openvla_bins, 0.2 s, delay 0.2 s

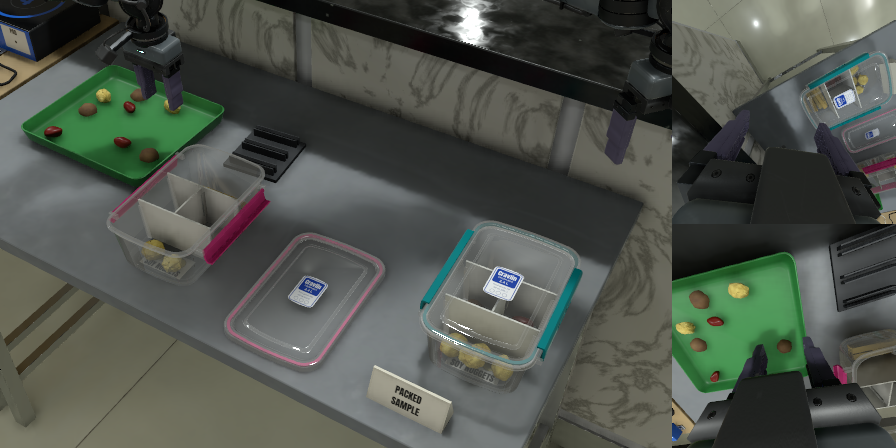R -311 -229 1497, 2 70 71, 84 38 -39, 52. L 413 -107 1106, -1 73 69, -94 23 -25, 94. Base. Camera 1778, 1 -73 -69

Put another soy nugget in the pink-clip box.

123 115 161 129 124 123 142 128 128 128 128 128 128 255 128 128 128
